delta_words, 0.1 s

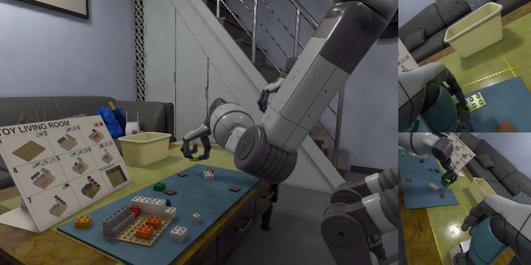R 378 93 1342, 0 100 0, -98 0 -20, 50, tips 22 23 153, 30 93 155, 6 93 154. L -14 299 1090, 0 100 1, 96 1 -28, 13, tips 25 -34 134, 26 -80 136, 8 -55 80. Camera 369, 0 16 99, 100 -1 0

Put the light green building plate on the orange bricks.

R right 0 tipaway 0 close 1t500500500i500500500m500500500 L left 14 up 7 near 56 tipaway 0 close 13t500494497i501507497m500499498
